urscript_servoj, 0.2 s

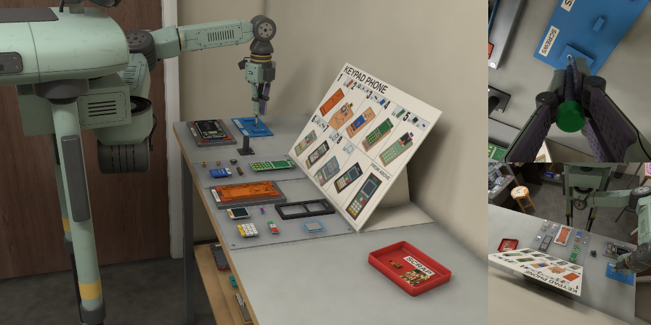R joints -75 113 84 86 67 98 -124, 697 255 935, -1 0 -100, 94 35 -1, 6. Torso joints 557. Base. Camera 26 -1025 1420, 40 81 -42, 90 -43 3
servoj([-1.3080, 1.9793, 1.4650, 1.4992, 1.1632, 1.7019, -2.1635])
rq_move(242)
set_torso([0.557])
set_base([0.000, 0.000, 0.0000])

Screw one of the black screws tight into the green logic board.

servoj([-1.3103, 1.9871, 1.4586, 1.4951, 1.1561, 1.7096, -2.1655])
rq_move(254)
set_base([0.000, 0.000, -0.0001])
